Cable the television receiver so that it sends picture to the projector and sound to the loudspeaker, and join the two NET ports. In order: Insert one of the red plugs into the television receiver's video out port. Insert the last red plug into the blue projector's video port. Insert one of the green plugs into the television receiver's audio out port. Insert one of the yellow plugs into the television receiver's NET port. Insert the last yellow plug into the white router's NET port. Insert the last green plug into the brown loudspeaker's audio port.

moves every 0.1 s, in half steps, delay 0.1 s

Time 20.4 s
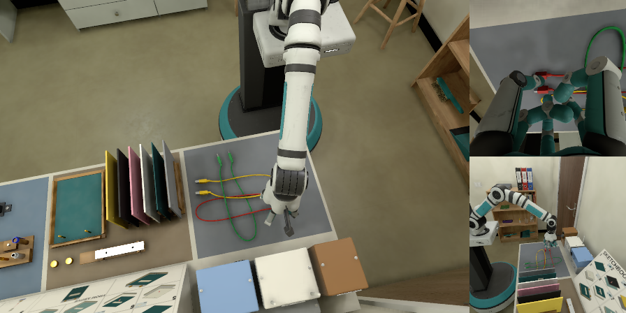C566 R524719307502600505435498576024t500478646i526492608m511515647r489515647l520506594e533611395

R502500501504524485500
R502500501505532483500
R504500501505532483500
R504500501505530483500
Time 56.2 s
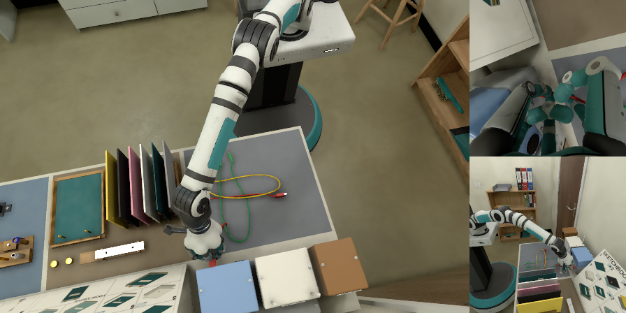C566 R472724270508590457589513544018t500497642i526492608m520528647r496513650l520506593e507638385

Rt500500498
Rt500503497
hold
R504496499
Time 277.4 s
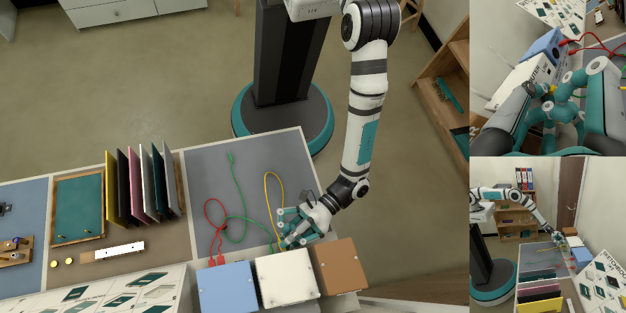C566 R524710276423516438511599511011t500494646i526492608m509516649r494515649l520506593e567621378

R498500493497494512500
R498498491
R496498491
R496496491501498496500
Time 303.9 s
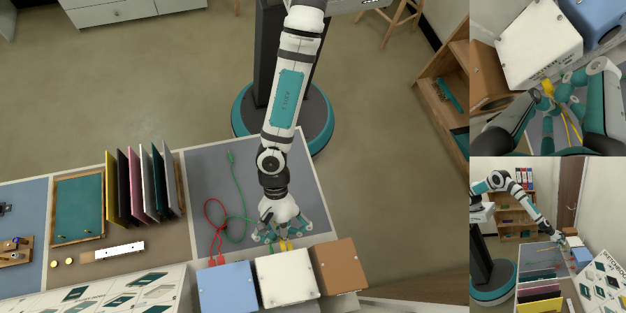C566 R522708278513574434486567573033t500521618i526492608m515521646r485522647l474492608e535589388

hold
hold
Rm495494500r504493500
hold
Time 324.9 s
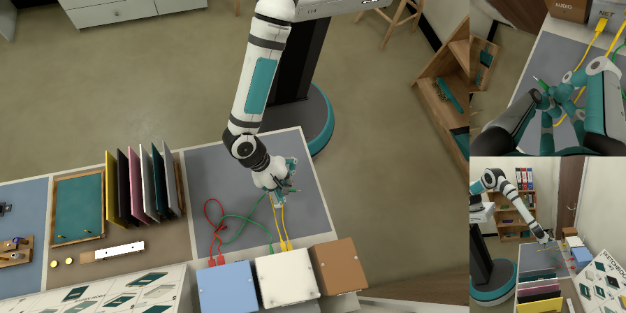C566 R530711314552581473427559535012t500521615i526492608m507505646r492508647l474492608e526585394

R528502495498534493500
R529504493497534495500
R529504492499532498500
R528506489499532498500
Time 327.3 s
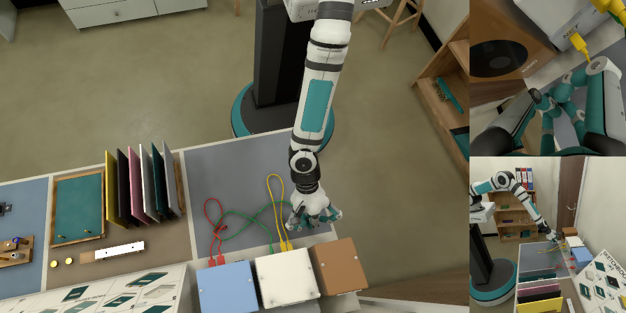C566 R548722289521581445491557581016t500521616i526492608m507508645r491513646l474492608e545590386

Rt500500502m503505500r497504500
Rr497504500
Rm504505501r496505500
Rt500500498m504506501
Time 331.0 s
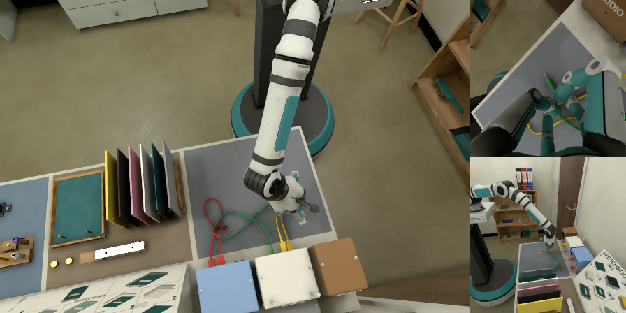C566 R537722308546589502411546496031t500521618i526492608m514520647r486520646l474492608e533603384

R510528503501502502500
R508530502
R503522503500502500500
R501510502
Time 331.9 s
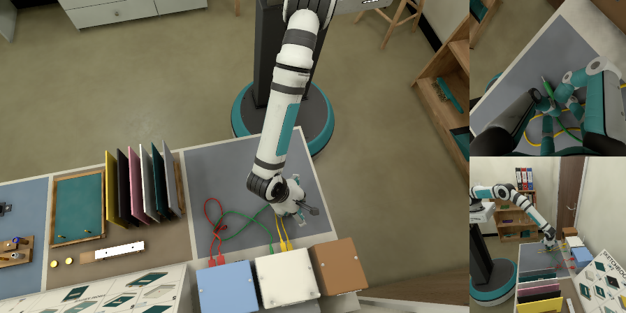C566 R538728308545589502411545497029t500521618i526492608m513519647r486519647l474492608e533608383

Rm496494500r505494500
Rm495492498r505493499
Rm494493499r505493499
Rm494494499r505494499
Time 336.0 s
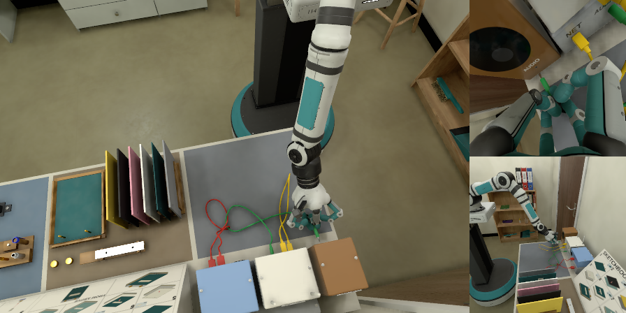C566 R549723289518573434492568573014t500521618i526492608m508507648r490507648l474492608e546591385

R505498491498510499500
R501498498
hold
hold
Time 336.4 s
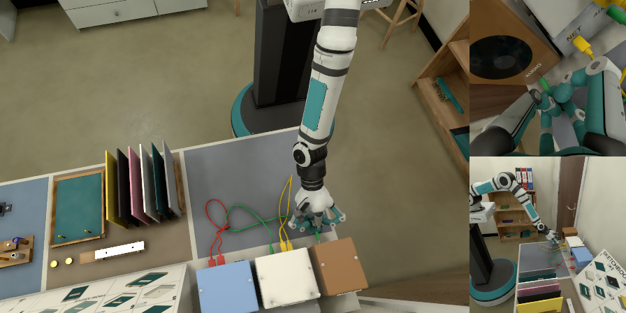C566 R550723287514572432497569573014t500521617i526492608m508507648r490507648l474492608e548592385

R500498500
R501498498
R501498498
R501498498
R501498498
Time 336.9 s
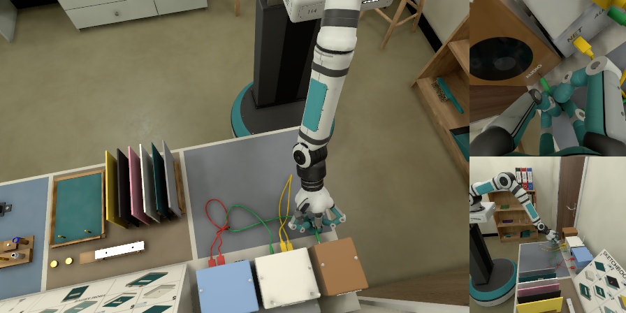C566 R550723286514572432497569573014t500521618i526492608m508507648r490507648l474492608e548592384

R501496498
R501496498
R501498498
R501498498
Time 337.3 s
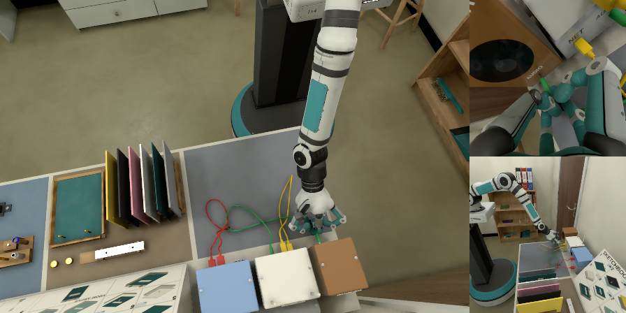C566 R550723286514572432497569573014t500521617i526492608m508507648r490507648l474492608e548593384

R501498498
hold
hold
R501496498
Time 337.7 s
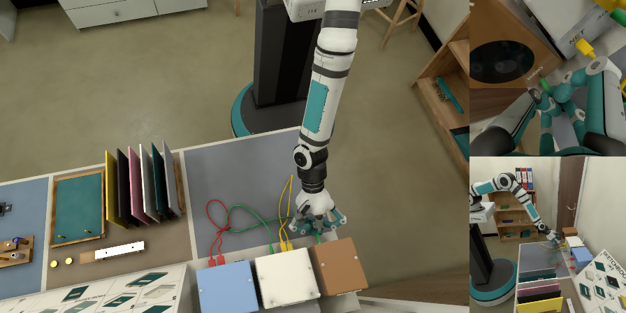C566 R550723285514572432497569573014t500521618i526492608m508507648r490508648l474492608e548593384

hold
R501496496
R500498494
R502498494
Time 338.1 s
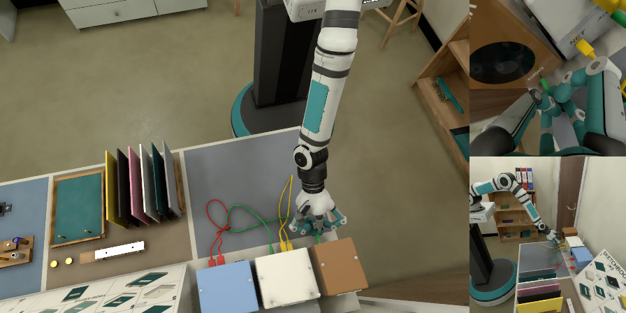C566 R550723285514572432497569573014t500521617i526492608m508507648r490509648l474492608e548593384

R502498494
R502496492
R502496492
hold
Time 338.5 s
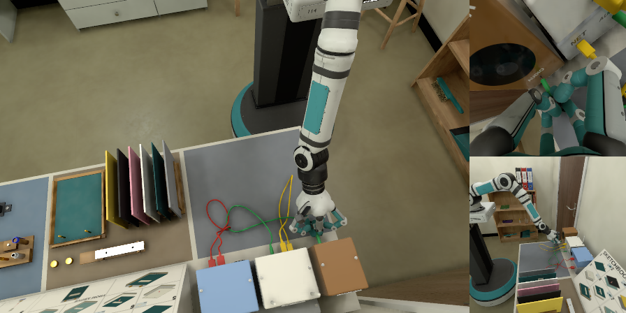C566 R550723284514572432497569573015t500521617i526492608m509507648r491509649l474492608e549593384

hold
hold
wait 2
R499496496
R500496494
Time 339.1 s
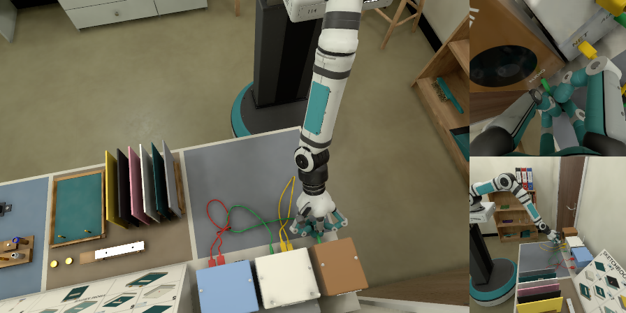C566 R551723284514572432497569573015t500521617i526492608m509507648r491510649l474492608e549593384

R500496492
R502496492
R503496490
R503496490
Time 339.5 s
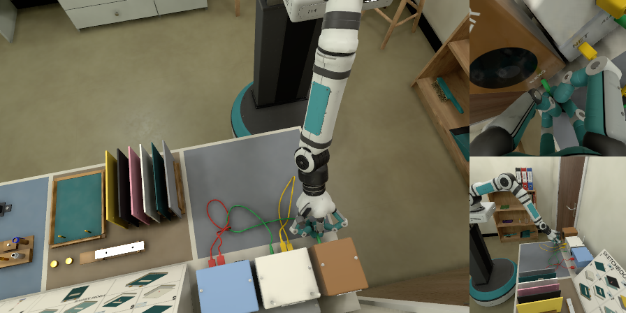C566 R551723283514573433497568573016t500521618i526492608m509508648r491511649l474492608e549594384

R503496490m490496495r509494495
R503496490t500500499
Rm490495495
hold
hold
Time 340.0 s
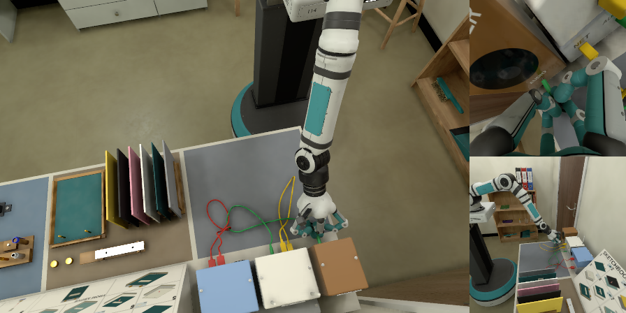C566 R551723283514573433497568573016t500521616i526492608m509509648r491511649l474492608e549594384

R503494490
R501492490
R501492488
R502492486
hold
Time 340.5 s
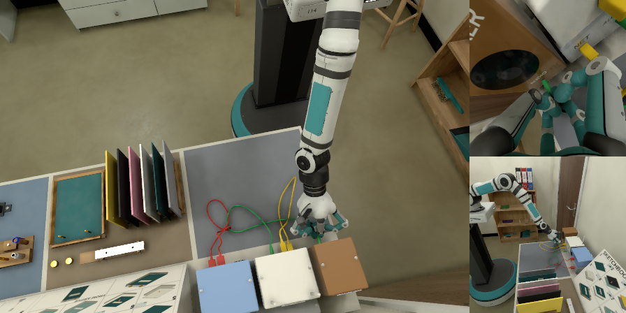C566 R551722283514573433497568573017t500521617i526492608m509509648r491512649l474492608e549594384

R502494484
R504494485
R504494485
hold
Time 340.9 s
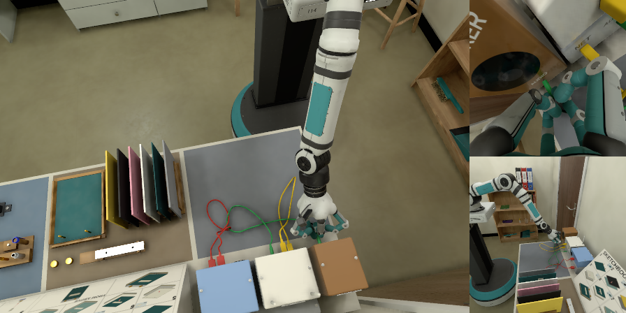C566 R551722283514573433497568574018t500521616i526492608m509511649r491513649l474492608e549594384

R502494484
hold
hold
hold
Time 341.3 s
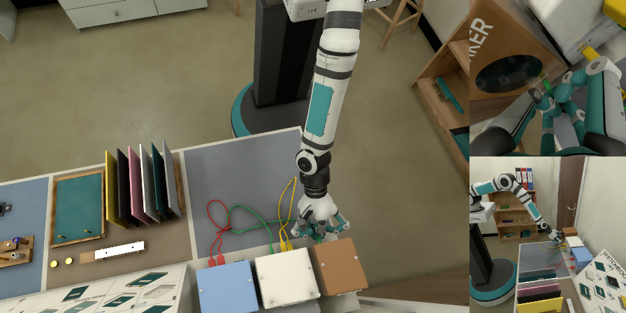C566 R551722282514573433497568573018t500521617i526492608m509511649r491513650l474492608e549594384

hold
R502498494
R500500500
R499502502
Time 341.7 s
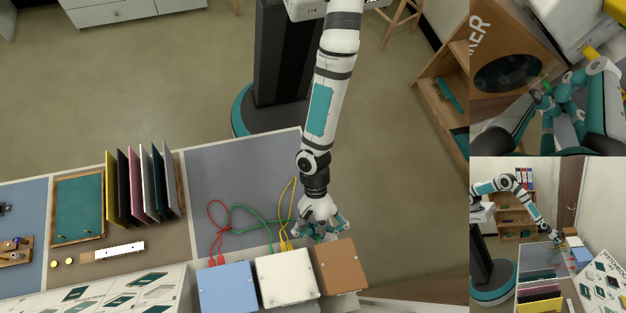C566 R551722282514573433497568573017t500521616i526492608m509510649r491512649l474492608e549594384

R499504504
R498502506
hold
R498498506
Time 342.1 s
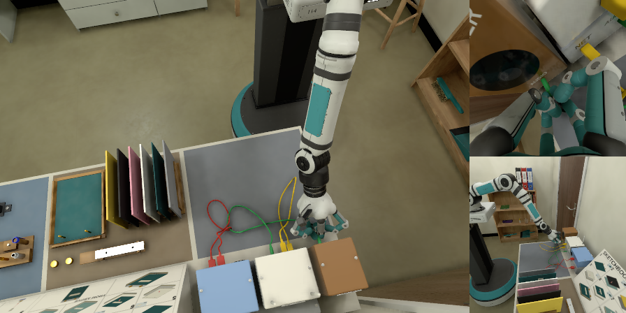C566 R551723282514572432497569573014t500521617i526492608m509506647r490509648l474492608e549594384

R500498506
hold
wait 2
Rm505506501r495506501
Rt500500501
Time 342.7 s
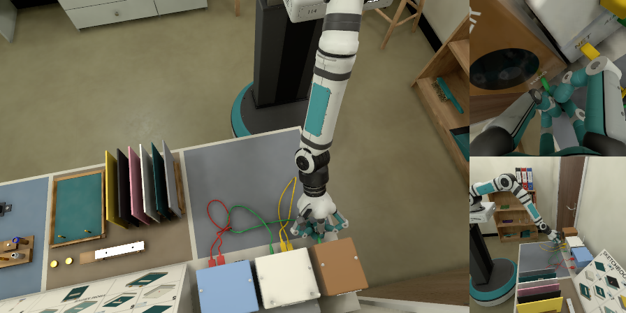C566 R551723283514572432497569572014t500521616i526492608m509506647r490508648l474492608e549594384

Rm504507501r496507500
Rm504507500r496507500
Rm503508500r497507500
Rt500500501m502507500r499504499
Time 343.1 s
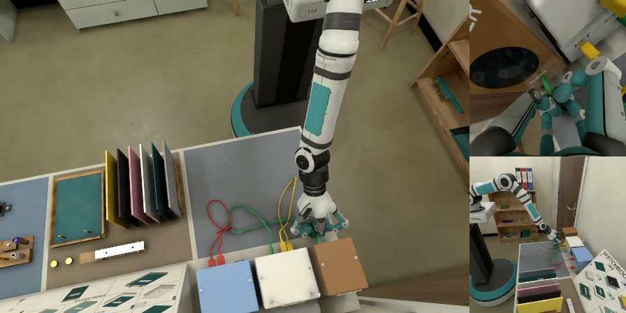C566 R551723283514572432497569572025t500521618i526492608m514513647r486516648l474492608e549594384

Rt500500499m501505499r500502499
Rm500503499r501501499
Rt500500499
hold
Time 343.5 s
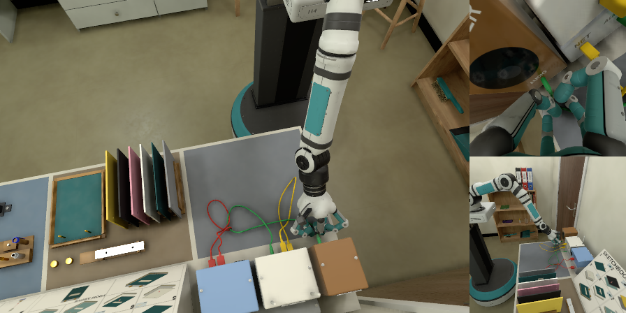C566 R551723283514572432497569572030t500522617i526492608m514519646r486519647l474492608e549594384

Rt500500501
hold
R499494504
R498474506
R497450510
R495432526
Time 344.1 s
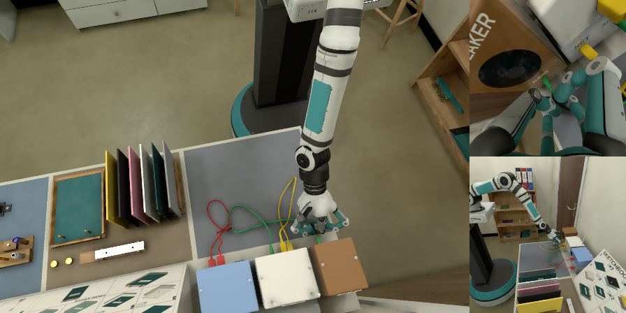C566 R551717284514572432497569572031t500522618i526492608m515519646r486519647l474492608e549589386

R491428547
R488432567
R488442582
R487452592
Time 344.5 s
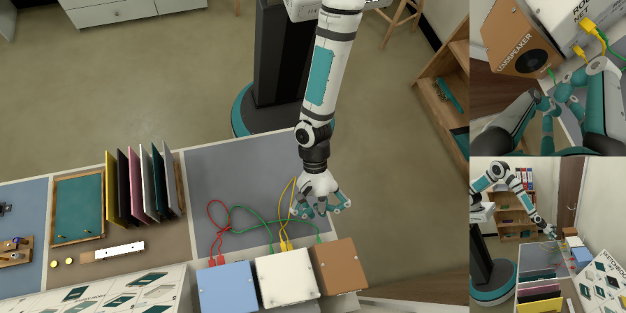C566 R549704295514572432497569572031t500522618i526492608m515519646r486519647l474492608e548576392

R486462596
R488468594
R488472588
R490476572
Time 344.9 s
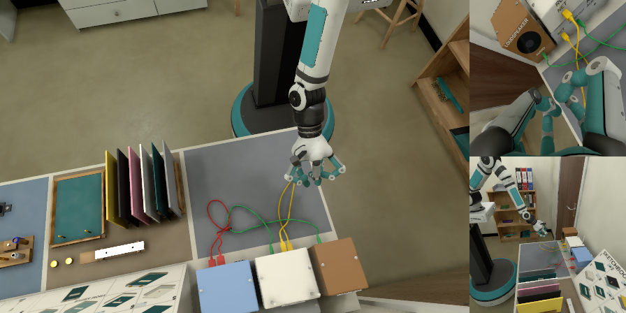C566 R545696318514572432497569572031t500522618i526492608m515519646r486519647l474492608e546560407

R492482550
R497492526
hold
hold
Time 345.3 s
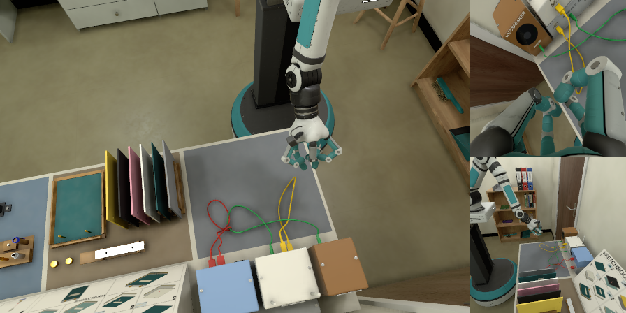C566 R544694325514572432497569572031t500522618i526492608m515519646r486519647l474492608e545557410

hold
Rt500499501
Rt500487513i503499511m505508503r495508502l497499511
Rt500457531i519494531m517524506r482525506l481494531
Rt500417532i544486538m525535505r470542503l456485538
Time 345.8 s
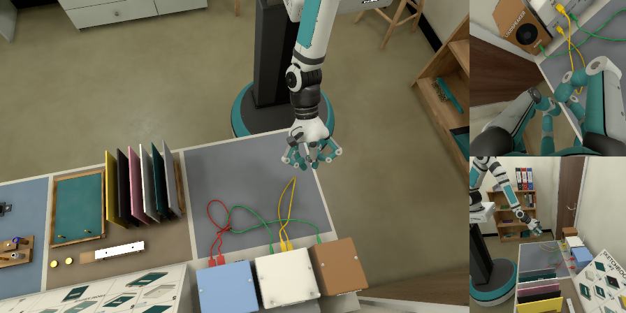C566 R544694325514572432497569573032t500514626i527491615m517523648r483523648l473492615e545557410

Rt500410516i553483526m527537500r469543498l447482526
Rt500434499i538488508m521530495r478530494l463487508
Ri517494499m515521494r488516494l484495499
Rt500487496i508497498r495507497l492498498
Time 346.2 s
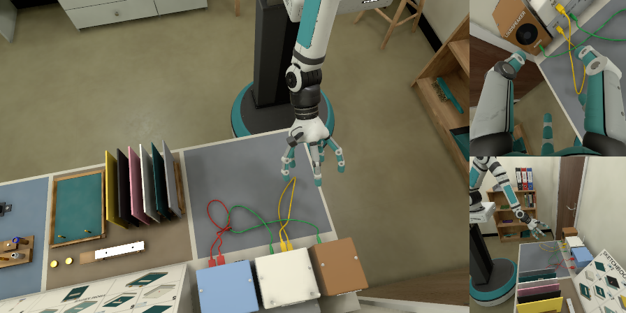C566 R544694325514572432497569573147t500418650i579475648m546564650r451568649l421474648e545557410

Rt500494498
hold
Rt500498499
hold
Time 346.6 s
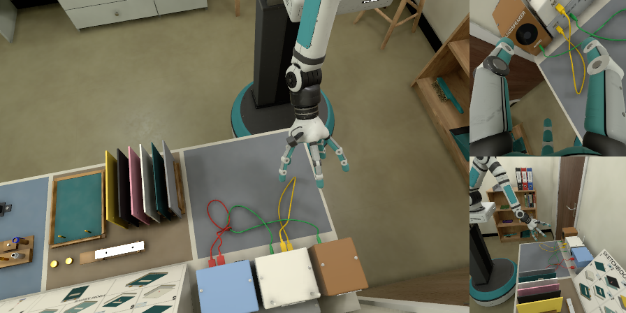C566 R544694325514572432497569572158t500410647i585472647m552572647r447573647l414473646e545557410

Rt500501500
Rt500501500
hold
hold
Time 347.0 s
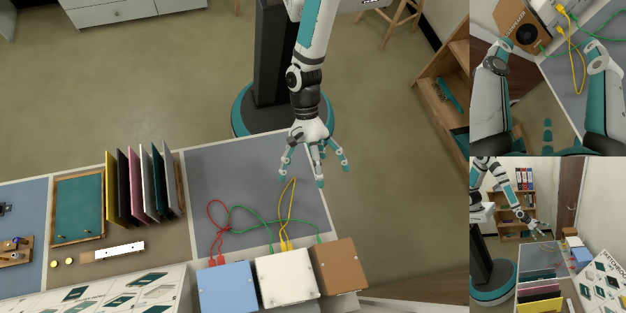C566 R544694325514572432497569572158t500410647i585472647m552572647r447573647l414473646e545557410

hold
hold
hold
hold
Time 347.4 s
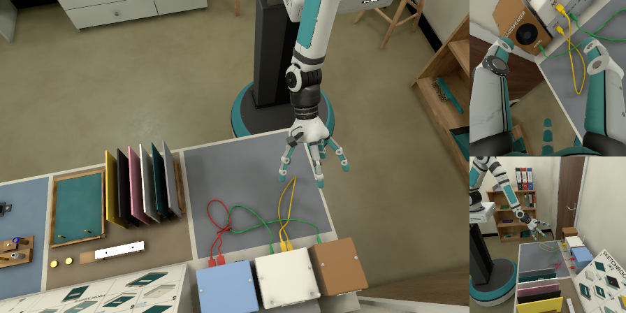C566 R544694325514572432497569572158t500410647i585472647m552572647r447573647l414473646e545557410

done
